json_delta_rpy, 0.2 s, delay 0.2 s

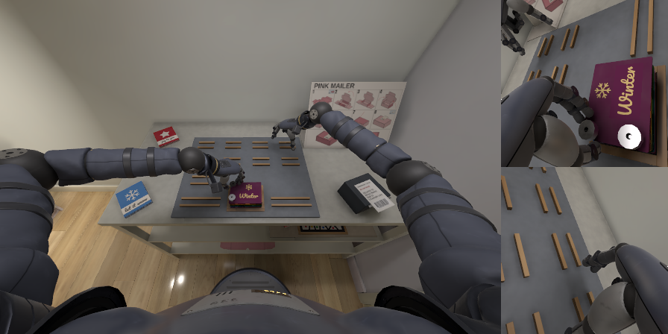R 681 -149 89, 1 2 -100, 71 71 2, 95, tips 16 -9 124, 24 102 126, 7 102 126, -10 40 66, -21 39 59. L 466 67 72, -1 0 -100, -57 82 0, 31, tips 14 -23 124, 23 -70 126, 7 -69 125, -10 -40 66, -22 -39 60. Base. Head 0 52. Camera 125 0 616, 61 0 -79, 0 -100 0

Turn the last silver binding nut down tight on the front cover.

{"left": {"position": {"x": 0.7, "y": 0.8, "z": 0.9}, "rotation": {"roll": -0.3, "pitch": -0.1, "yaw": 22.8}, "grip": 0.19, "thumb": {"thumb_x": -0.3, "thumb_y": -2.0, "thumb_z": 0.0}, "index": {"index_x": 0.0, "index_y": 3.0, "index_z": 0.1}}}
